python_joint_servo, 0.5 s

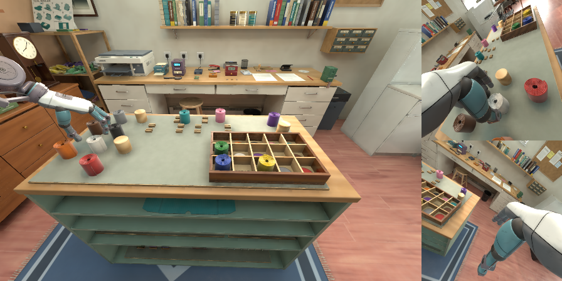R joints 36 81 48 116 88 -103 20, 511 -557 336, 0 0 -100, 100 0 0, 119, tips 21 -14 152, 30 130 154, 6 130 155. L joints 120 79 -78 94 115 -67 -44, 712 487 94, 2 -2 -100, -58 81 -3, 68, tips 22 -14 153, 30 -102 155, 6 -102 155. Torso joints 287. Base. Head 4 38. Camera 262 6 430, 79 6 -61, 7 -100 0
right.servo_j([0.625, 1.419, 0.846, 2.020, 1.544, -1.798, 0.342])
right.gripper.move(0.119)
right.move_thumb(0.021, -0.014, 0.152)
right.move_index(0.030, 0.130, 0.154)
right.move_middle(0.006, 0.130, 0.155)
left.servo_j([2.093, 1.378, -1.370, 1.637, 2.005, -1.162, -0.766])
left.gripper.move(0.068)
left.move_thumb(0.022, -0.014, 0.153)
left.move_index(0.030, -0.102, 0.155)
left.move_middle(0.006, -0.102, 0.155)
torso.move(0.287)
base.move(0.000, 0.000, 0.000)
head.move(0.070, 0.657)

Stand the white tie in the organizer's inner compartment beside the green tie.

left.servo_j([2.060, 1.380, -1.375, 1.641, 2.003, -1.128, -0.782])
left.gripper.move(0.049)
left.move_thumb(0.022, -0.022, 0.153)
left.move_index(0.029, -0.092, 0.155)
left.move_middle(0.006, -0.092, 0.154)
head.move(0.067, 0.657)
